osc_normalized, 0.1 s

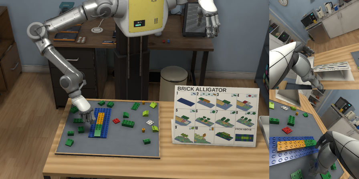R 451 -463 61, 0 1 -100, 93 36 0, 30, tips 15 19 123, 17 83 125, 7 47 80, -11 44 71. L 578 96 552, 0 0 -100, -100 0 0, 104, tips 9 10 133, 25 -112 135, 6 -113 135, -11 -113 131. Base. Camera 1781 -712 1222, -76 29 -58, 36 93 1

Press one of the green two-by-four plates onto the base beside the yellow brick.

[-0.075, -0.024, -0.004, 0.001, -0.008, -0.179, 0.45, 0.000, 0.000, 0.000, 0.000, -0.018, -0.002, 0.000, 0.000, 0.000, 0.000, 0.000, 0.000, -0.002, -0.001, 0.001, 0.000, 0.000, 0.000, -1.00, 0.000, 0.000, 0.000, 0.000, 0.000, 0.000, 0.000, 0.000, 0.000, 0.000, 0.000, 0.000, 0.000, 0.000, 0.000]
